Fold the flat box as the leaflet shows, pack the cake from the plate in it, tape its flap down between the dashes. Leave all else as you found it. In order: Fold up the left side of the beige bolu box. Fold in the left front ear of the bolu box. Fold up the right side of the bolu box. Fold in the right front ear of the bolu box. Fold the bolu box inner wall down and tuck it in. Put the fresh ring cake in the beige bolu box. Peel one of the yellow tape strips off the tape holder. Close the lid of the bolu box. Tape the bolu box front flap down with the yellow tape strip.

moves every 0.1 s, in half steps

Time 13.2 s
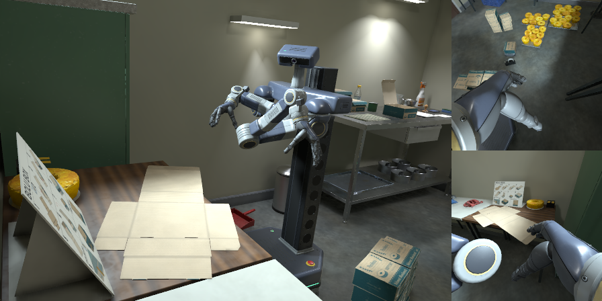C517 R509590650519573435417477450096t515488623i521606624m504606625r487607622l472604602e582578661 L579596566464587467408472527096t515512623i521394624m504394625r487393622l472396602e534597632

R500498502 L500498502
R500494502 L500494502
R501482504e498482500 L500480502e500484500
R503466503e500466500 L501464504e500466502
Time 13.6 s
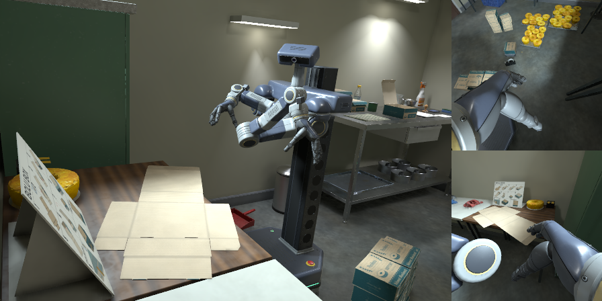C517 R509587650519573435417477450096t515488623i521606624m504606625r487607622l472604602e582577661 L579593566464587467408473527096t515512623i521394624m504394625r487393622l472396602e534595632

R502452502e498456500 L503452503e500454500
R502446502e498452498 L503446503e500450498
R500448502e496452499 L500448502e500452498
R500454502e498456498 L500454502e500458500
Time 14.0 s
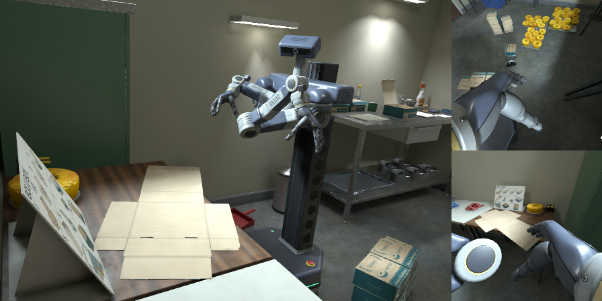C517 R509576650519574435417477450096t515488623i521606624m504606625r487607622l472604602e582566661 L579582566464587467408472527096t515512623i521394624m504394625r487393622l472396602e533584632

R501456504e498456500 L500456502e500458500
R501462504e500460500 L500462502e500464502
R500476502e502470500 L501476504e501476506
R500492502 Le502492508
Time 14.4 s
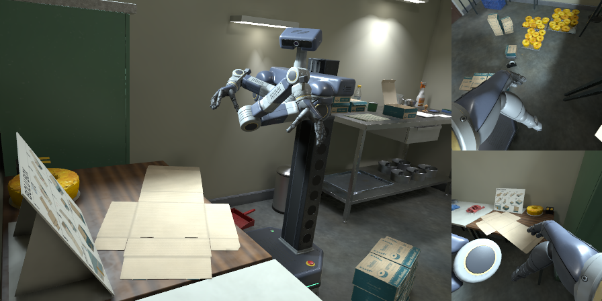C517 R509569650519574435417477450096t515488623i521606624m504606625r487607622l472604602e582558661 L579576566464587467408472527096t515512623i521394624m504394625r487393622l472396602e533576632

hold
hold
hold
hold
Le502508491
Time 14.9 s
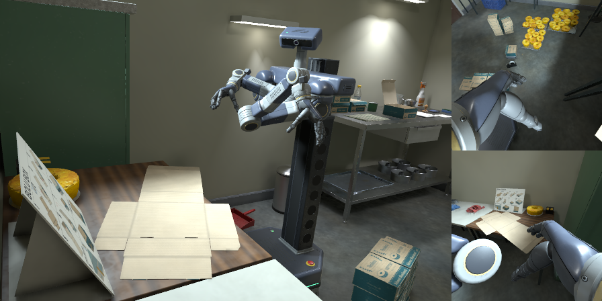C517 R509570650519574435417477450096t515488623i521606624m504606625r487607622l472604602e583557661 L579576566464587467408472527096t515512623i521394624m504394625r487393622l472396602e534576633

L502498502e508524473
Le514534462
hold
Le506510488
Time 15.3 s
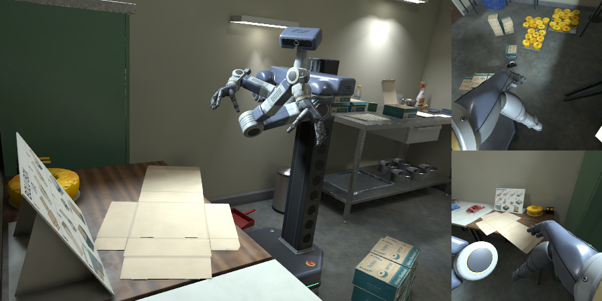C517 R509570650519574435417477450096t515488623i521606624m504606625r487607622l472604602e582557661 L579576566464587467408473527096t515512623i521394624m504394625r487393622l472396602e536581627

hold
hold
hold
hold
Re491518496
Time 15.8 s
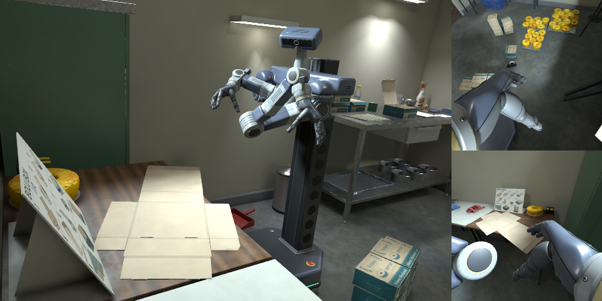C517 R509570650519574435417477450096t515488623i521606624m504606625r487607622l472604602e583557661 L579576566464587467408472527096t515512623i521394624m504394625r487393622l472396602e536582626

Re488530494
hold
hold
hold
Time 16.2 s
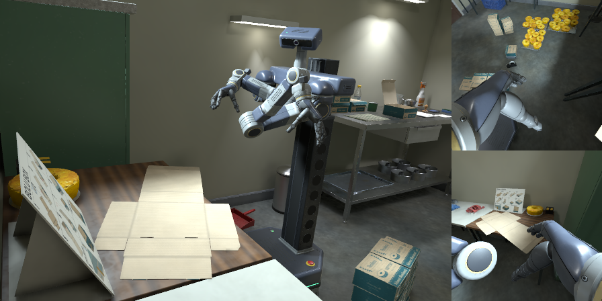C517 R509570650519574435417477450096t515488623i521606624m504606625r487607622l472604602e581561661 L579576566464587467408472527096t515512623i521394624m504394625r487393622l472396602e536582626

hold
B500501500
B502505500
B505513500
B509522500
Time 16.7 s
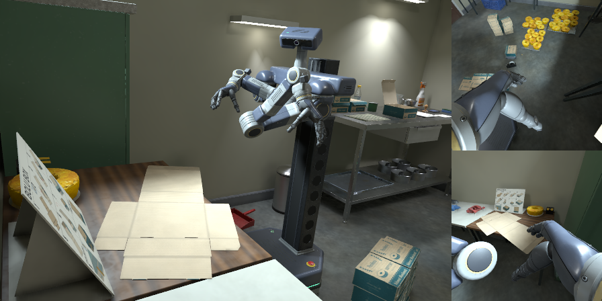C517 R509569649519573435417477450096t515488623i521606624m504606625r487607622l472604602e581561658 L580575565464587466408473527096t515512623i521394624m504394625r487393622l472396602e536582624

B512530499
B514537499
B516544499
B519550499
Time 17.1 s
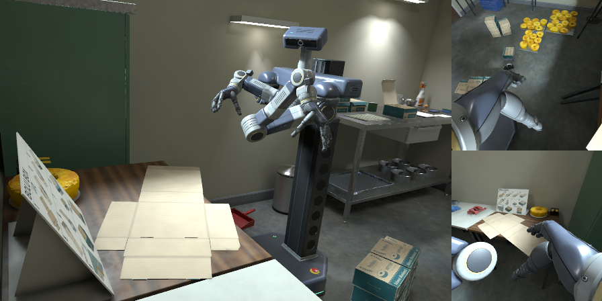C517 R511570632519573435416477450096t515488623i521606624m504606625r487607622l472604602e583561641 L581576547464587467408473528096t515512623i521394624m504394625r487393622l472396602e538582607

B521555499
B522559499
B523562499
B524564499
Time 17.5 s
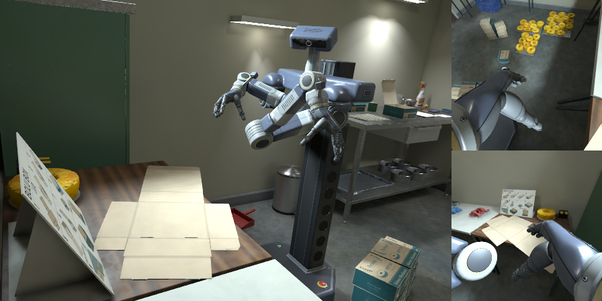C517 R514570605519573435416477450096t515488623i521606624m504606625r487607622l472604602e586561615 L584576520464587467408473528096t515512623i521394624m504394625r487393622l472396602e541582581

B525565499
B525565499
B525564499
B524561499
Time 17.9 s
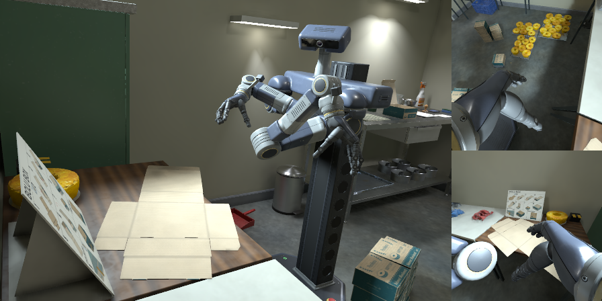C517 R517570574519574435416477450096t515488623i521606624m504606625r487607622l472604602e589561585 L587576490464587467408472528096t515512623i521394624m504394625r487393622l472396602e544582551

B522558499
B520554499
B518549499
B516543499
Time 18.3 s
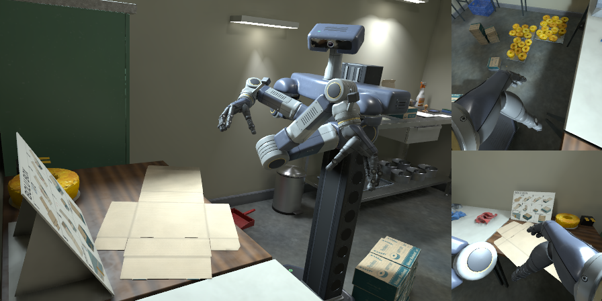C517 R520570549518574435416477451096t515488623i521606624m504606625r487607622l472604602e592561559 L589576465464587467408472528096t515512623i521394624m504394625r487393622l472396602e546582526

B514536499
B511529500
B508521500
B505512500
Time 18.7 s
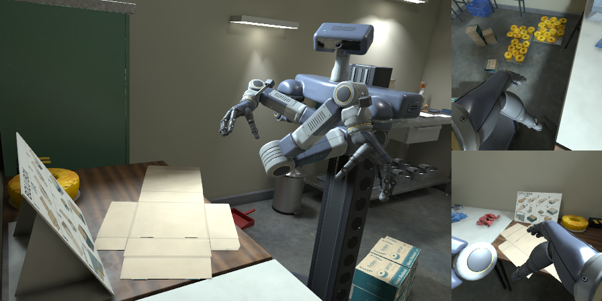C517 R521570535518574435416477451096t515488623i521606624m504606625r487607622l472604602e593561545 L590576450464587468408472529096t515512623i521394624m504394625r487393622l472396602e548582512

hold
hold
hold
hold
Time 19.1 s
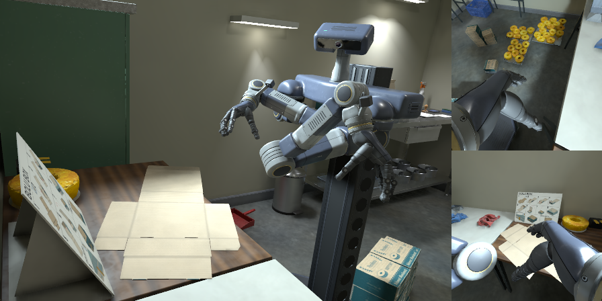C517 R521569535518573435416477451096t515488623i521606624m504606625r487607622l472604602e593561544 L590575451464587467408472529096t515512623i521394624m504394625r487393622l472396602e548582511

hold
R494504501504500507500r500497500l500498501 L460510487493512497500t500499500r500503500l500502501e497512548
R487506507506502515500t500507502i500496501m500498500r500495500l500496502 L418520476486526493500t500493502i500504501m500502500r500505500l500503502e508546562
R482508510506502519500t500503501i500497501m500497500r500497500l500498501 L399522472484532491500t500498501i500503501m500503500r500503500l500502501e523572538
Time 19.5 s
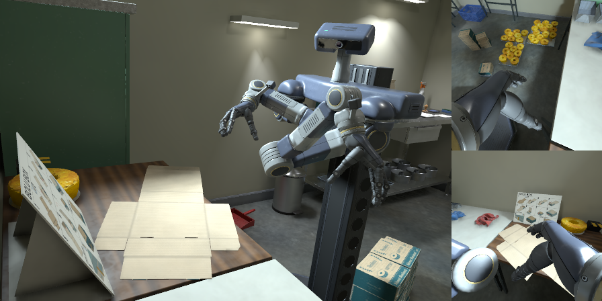C517 R519570535514576436417474451096t515489623i521605625m504606625r488604622l472602603e593563544 L582578447463587467411476538096t515510624i521395625m504394625r488396622l472397603e548586518

R483508508507502521500t500504501i500494501m500495500r500495500l500499501 L401524469484530491500t500489502i500504501r500504500l500503502e533576517
R487508505507502521500t500504500i500495500m500495500 L403526469482530492500t500479502i500508502m500505500r500503500e533564517
R487508507506502519500t500505500i500495500m500495500r500495500l500496502 L405524469482532492500t500496500i500505500m500505500r500505500l500503502
R485508507506502519500t500504500i500496500m500495500r500496500l500498501 L403522469482532492500i500503499m500505500r500504500
